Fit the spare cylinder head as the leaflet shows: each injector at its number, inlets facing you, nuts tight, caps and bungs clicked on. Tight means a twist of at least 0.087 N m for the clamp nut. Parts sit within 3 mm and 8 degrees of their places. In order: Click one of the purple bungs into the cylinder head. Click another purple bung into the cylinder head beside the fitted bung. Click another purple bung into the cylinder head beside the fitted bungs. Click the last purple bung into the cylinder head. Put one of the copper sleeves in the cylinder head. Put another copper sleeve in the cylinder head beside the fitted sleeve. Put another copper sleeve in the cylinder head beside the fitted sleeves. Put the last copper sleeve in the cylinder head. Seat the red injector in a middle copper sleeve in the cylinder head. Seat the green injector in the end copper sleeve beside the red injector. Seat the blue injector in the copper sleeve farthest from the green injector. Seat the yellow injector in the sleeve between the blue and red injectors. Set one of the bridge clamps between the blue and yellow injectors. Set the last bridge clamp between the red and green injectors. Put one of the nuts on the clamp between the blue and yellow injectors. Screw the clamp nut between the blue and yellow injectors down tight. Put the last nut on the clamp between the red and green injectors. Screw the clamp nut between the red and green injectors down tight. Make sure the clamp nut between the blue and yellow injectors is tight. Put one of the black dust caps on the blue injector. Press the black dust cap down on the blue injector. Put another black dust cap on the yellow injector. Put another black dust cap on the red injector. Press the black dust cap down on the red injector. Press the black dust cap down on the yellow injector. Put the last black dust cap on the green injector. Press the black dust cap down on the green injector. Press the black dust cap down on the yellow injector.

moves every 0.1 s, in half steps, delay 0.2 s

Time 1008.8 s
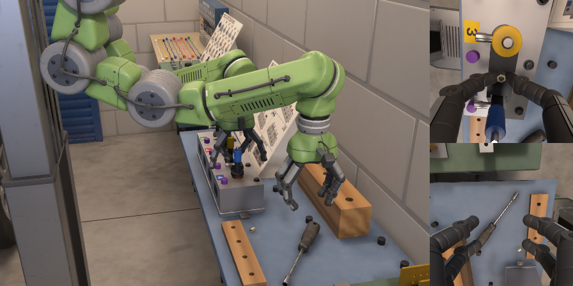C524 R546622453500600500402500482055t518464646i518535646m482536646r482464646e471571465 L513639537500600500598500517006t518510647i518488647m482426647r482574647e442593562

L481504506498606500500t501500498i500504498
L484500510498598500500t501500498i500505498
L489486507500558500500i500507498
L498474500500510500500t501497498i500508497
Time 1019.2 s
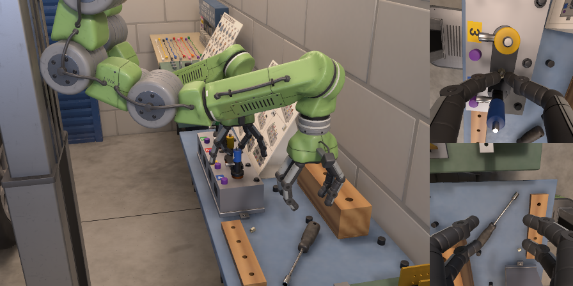C524 R546622453500600500402500482055t518464646i518535646m482536646r482464646e471572465 L513636537500600500592500538004t519510647i518491646m482426647r482574647e443596562

L506498509500428500500
L501498504500474500500
hold
hold
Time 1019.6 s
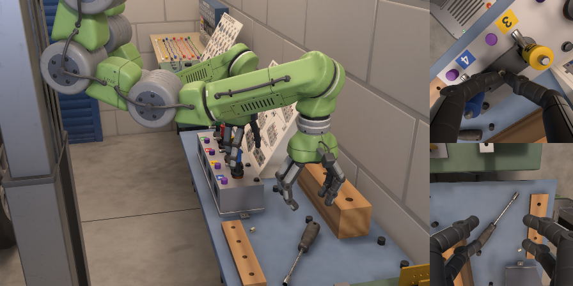C524 R546622453500600500402500482055t518464646i518535646m482536646r482464646e471572465 L516636539500600500550500587004t519510647i518490646m482426647r482574647e446597561

L498516502500490500500
L498528502
L495520497500530500500
L488512492500576500500t499497499i500502500
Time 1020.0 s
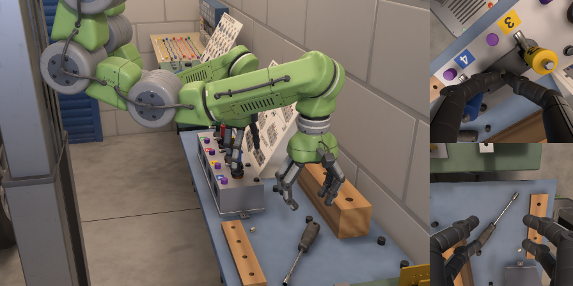C524 R546622453500600500402500482055t518464646i518535646m482536646r482464646e471571465 L516638539500600500546500589007t519512648i518489647m482426647r482574647e445597561

L485504489500600500500t499495498i500504499
L484504491500604500500t498494497i500506499
L482504494498606500500t499493497i500507498
L481504498498606500500t499492497i500509498e482504504
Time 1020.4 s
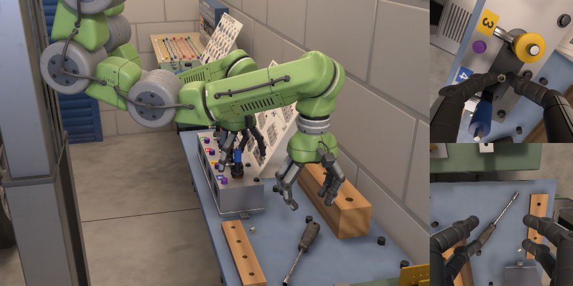C524 R546622453500600500402500482055t518464646i518535646m482536646r482464646e471572465 L514639537500600501589500545006t518511647i518489647m482426647r482574647e444597561

L480504500500606500500t500492497i500510498e483504506
L480504504500606500500t501491497i500511497e483502506
L483504508498606500500i500512497
L486502509498598500500t502490496i500513496
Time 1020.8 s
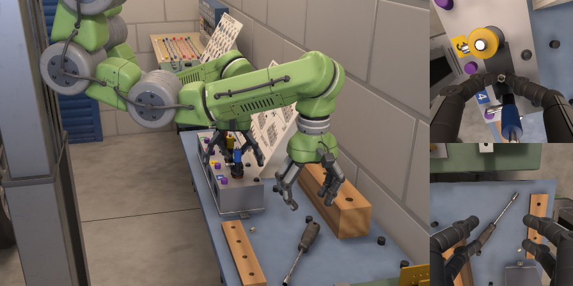C524 R546622453500600500402500482055t518464646i518535646m482536646r482464646e471572465 L510639537500600500595500470005t518510647i518489647m482426647r482574647e441597562

L491490506500558500500
L497478503500510500500
L505478497500450498500t498499499i500502498
L511486495500404498500t497500500i500502497
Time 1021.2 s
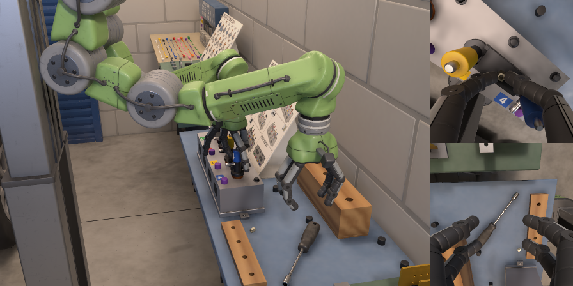C524 R546622453500600500402500482055t518464646i518535646m482536646r482464646e471572465 L509638537499600500574501433005t520509647i518489648m482426647r482574647e439596563

L513496495500382500500t498504502i500499498
L516498498500380500500t500502501i500499500
L517500502500380500500i500499501
L516500507500378500500
